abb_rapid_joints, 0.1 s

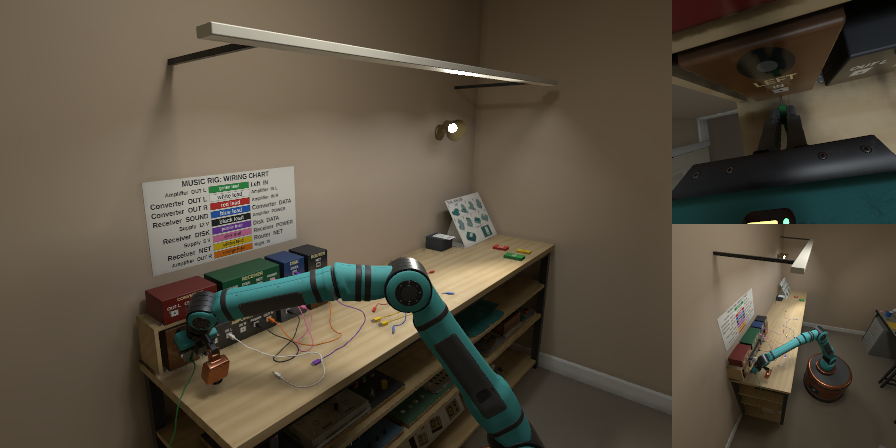R joints -31 28 74 -26 54 -128, 924 435 50, 54 -9 -84, -16 -99 0, 10. Camera -100 1122 733, 55 -80 -24, -82 -57 -1
MoveAbsJ [-31.5,28.4,74.5,-26.4,53.7,-127.6], vmax, fine, tool0;
g_MoveTo 9.9;

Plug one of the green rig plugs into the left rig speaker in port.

MoveAbsJ [-31.4,28.3,74.7,-26.4,53.6,-127.6], vmax, fine, tool0;
g_MoveTo 0.0;
